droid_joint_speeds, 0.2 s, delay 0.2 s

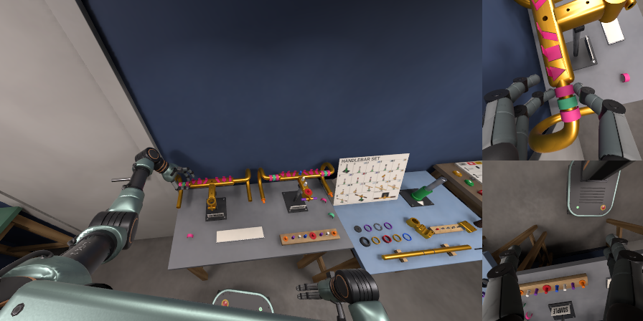R joints -40 14 128 12 -88 -85, 203 -270 944, -2 2 -100, -6 100 2, 126, tips 0 -75 146, 12 74 147, -12 74 147. L joints 32 23 54 50 -89 -22, 579 334 1004, 11 -49 -87, -98 9 -17, 38, tips 0 25 147, 12 -42 147, -12 -18 146. Torso joints 932. Base. Head 6 47. Camera 131 9 1693, 68 7 -73, 11 -99 0

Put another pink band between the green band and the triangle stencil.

[0.00, 0.01, 0.00, 0.00, 0.01, 0.00, 0.00, 0.000, 0.000, 0.000, 0.000, 0.000, 0.000, 0.000, 0.000, 0.000, -0.01, 0.00, 0.01, 0.00, 0.00, 0.01, 0.61, 0.000, 0.026, 0.000, 0.000, 0.000, 0.000, 0.000, -0.012, -0.002, 0.000, 0.000, 0.000, 0.00, 0.00, 0.00]
